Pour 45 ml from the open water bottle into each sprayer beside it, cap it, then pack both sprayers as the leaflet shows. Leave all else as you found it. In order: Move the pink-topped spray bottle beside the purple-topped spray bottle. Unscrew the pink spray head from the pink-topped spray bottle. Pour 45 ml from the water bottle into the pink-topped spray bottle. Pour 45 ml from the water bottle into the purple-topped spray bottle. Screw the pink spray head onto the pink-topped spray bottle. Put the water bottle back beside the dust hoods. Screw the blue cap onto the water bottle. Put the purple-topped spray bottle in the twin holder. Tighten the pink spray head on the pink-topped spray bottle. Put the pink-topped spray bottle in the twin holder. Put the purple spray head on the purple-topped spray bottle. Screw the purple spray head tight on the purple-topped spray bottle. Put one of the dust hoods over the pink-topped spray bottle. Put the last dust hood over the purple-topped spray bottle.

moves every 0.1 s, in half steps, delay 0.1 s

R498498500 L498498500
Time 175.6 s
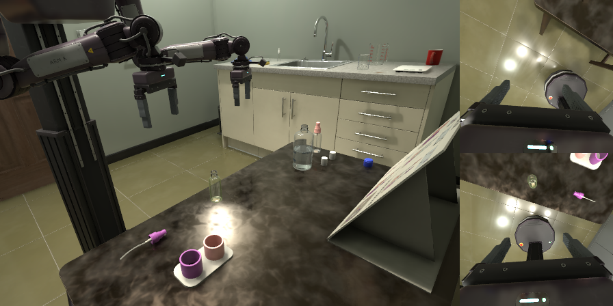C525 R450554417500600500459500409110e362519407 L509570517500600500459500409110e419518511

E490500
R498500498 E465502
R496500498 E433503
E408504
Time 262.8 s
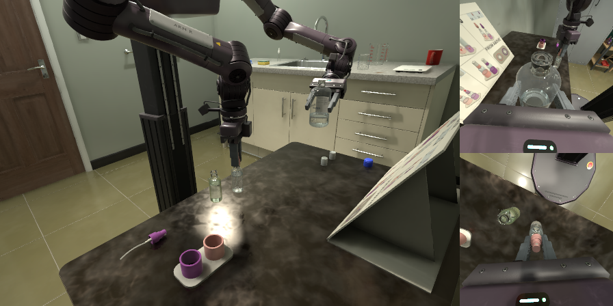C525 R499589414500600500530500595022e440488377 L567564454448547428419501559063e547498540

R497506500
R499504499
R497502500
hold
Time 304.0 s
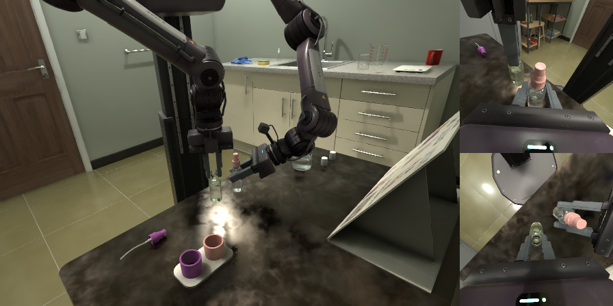C525 R483592403500600500600500509018e433476371 L494599415412547506507500600033e552505455

hold
R498494501500500500493
R498486501
R499472502
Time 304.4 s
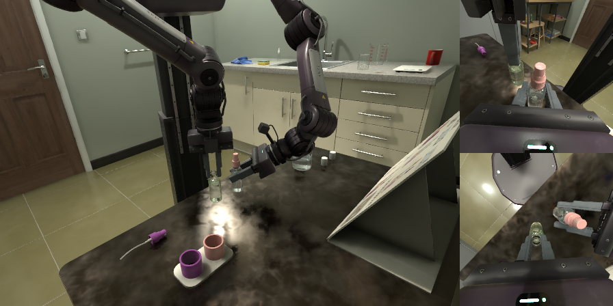C525 R482591403500600500600500509018e432476370 L494599415412547506507500600033e552505455

R499458502500498500500e497472487
R497444497502494501500e497462482
R496434491502488501500
R496432484500480500500
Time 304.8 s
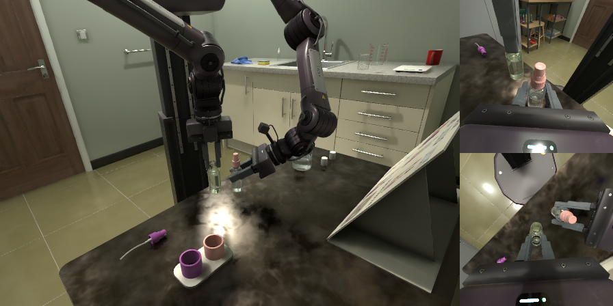C525 R482581402500600501599500513018e431468367 L494599415412547506507500600033e552505455

R495434480500472500500
R494434476500466500500
R495434474500464500500
R493436473500464500500 L498494501
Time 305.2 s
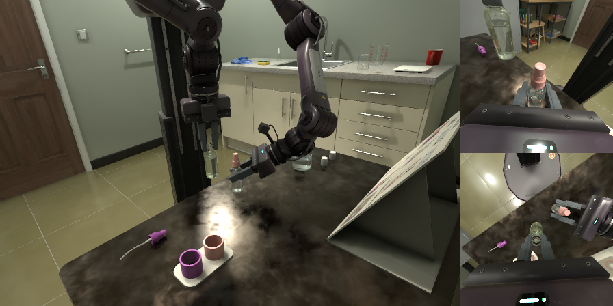C525 R482566397500600500594500535018e428457363 L494599415412547506507500600033e552505455

R493436473500464500500 L498486501
R493436473500464500500e482440491 L498474501
R493438471500464500500 L498460499
R495446467500464500500 L496452491499496502500
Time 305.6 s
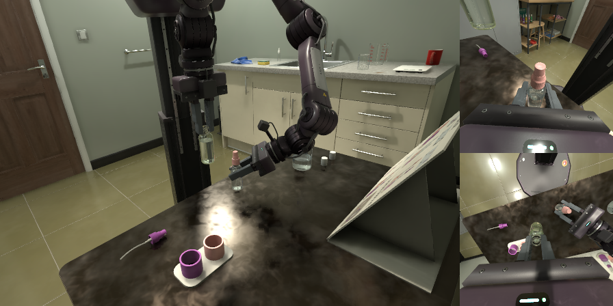C525 R481552391500600500581500559018e423444361 L493595414412547506506500600033e556504459

R492458461500464500500 L492452477499490502500
R489472449500464500500 L487462457500482500500
R487486440500464500500 L484478439500472500500
R487494434500464500500 L482490429500466500500
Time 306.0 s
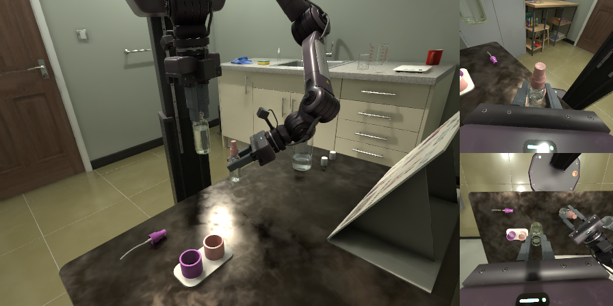C525 R479544381500600501561499579018e417437361 L492587407412547497496500600033e559504466

R486498432500464500500 L480494422500464500500
R487500434500464500500 L480494422500464500500
R487500434498464499500 L482494422498464499500
R488508439498462499500 L484494423498464499500
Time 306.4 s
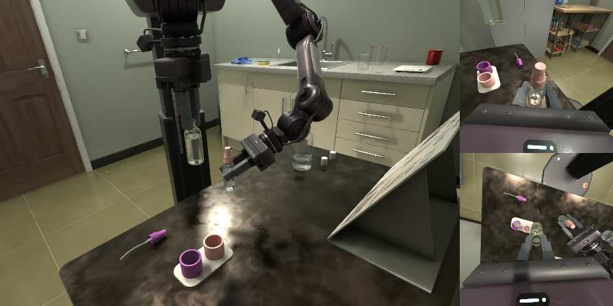C525 R477544365500600501537499593018e414434361 L488586390416547474470499595033e553508468

R490520447500462500500e508498500 L482494422500464500500
R491534456500464500500 L484496423500462500500
R494546463499464498500e513528497 L486496423498462499500
R494556469499464498500e509546496 L485494425498464499500e454520494
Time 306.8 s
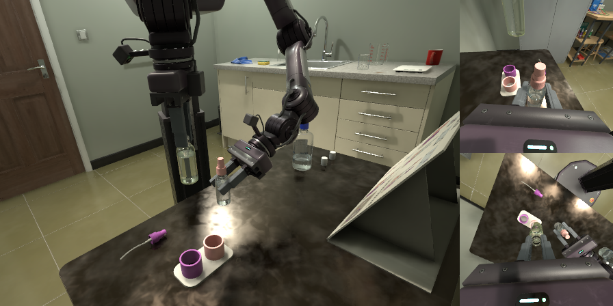C525 R475550354500600501510499600018e416436361 L485585372426547451445499583033e545512469

R493560471498464499500e511556499 L483494425500464500500
R493560473500464500500e513556499 L485496427500466500500
R495560474500462500500e516554502 L488500432501468498500
R494562476498464499500e520552503 L490506447501474498500
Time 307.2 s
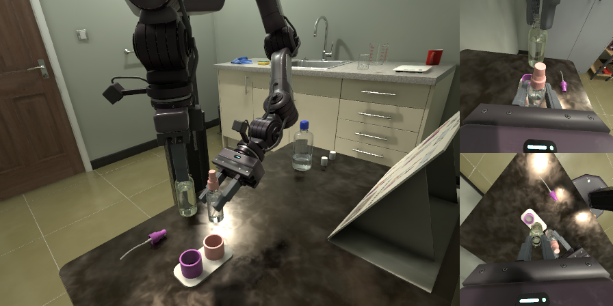C525 R473564347500600501482499598018e418448361 L482584355441547434425499566033e534515466

R496558476498468499500e523544506 L493510465500480500500
R497552481500474500500e521548508 L497512481498488499500
R499542487500482500500e516542509 L500510494
R499532496498488499500 L500506500
